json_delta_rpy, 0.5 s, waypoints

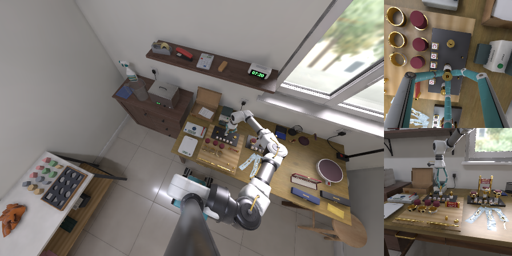R 616 -109 123, 1 0 -100, 93 -37 1, 18, tips 0 -17 198, 13 7 198, -13 7 199. Base. Camera 35 17 1256, 39 17 -91, 38 -92 0

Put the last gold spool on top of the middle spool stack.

{"arm": {"position": {"x": -0.4, "y": -0.6, "z": -14.7}, "grip": 0.02, "thumb": {"thumb_x": 0.0, "thumb_y": 21.2, "thumb_z": -7.6}, "index": {"index_x": -23.1, "index_y": -16.1, "index_z": -11.7}, "middle": {"middle_x": 23.9, "middle_y": -17.7, "middle_z": -12.0}}}
